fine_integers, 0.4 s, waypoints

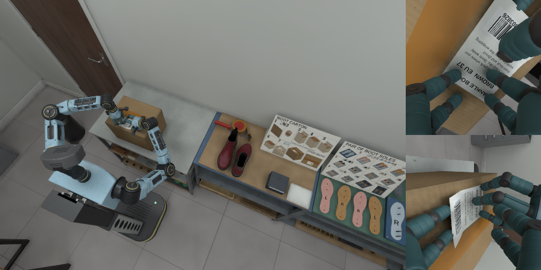R 469 39 273, 3 84 -55, 0 55 84, 51, tips 19 -35 128, 19 32 131, -19 32 131, -19 -35 129. L 471 123 249, 0 -1 -100, -83 -56 1, 30, tips 19 23 131, 19 -23 131, -19 -22 131, -19 23 131. Base. Camera 1 -668 1482, 42 17 -89, 37 -93 0
46909,3853,27324,271,27428,14835,5126,1851,-3514,12789,1857,3232,13140,-1857,3226,13104,-1857,-3522,12872,47088,12290,24939,27704,-14615,90,2962,1852,2314,13083,1857,-2267,13079,-1857,-2247,13067,-1857,2292,13059,0,0,0

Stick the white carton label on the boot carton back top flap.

47032,3590,27693,288,26662,16229,2539,1851,-2323,12867,1857,1156,12639,-1857,1167,12592,-1857,-1633,12710,47142,12268,24332,27744,-14669,27,3076,1861,2332,13144,1857,-2334,13113,-1857,-2358,13154,-1857,2356,13132,-6,-9,-4
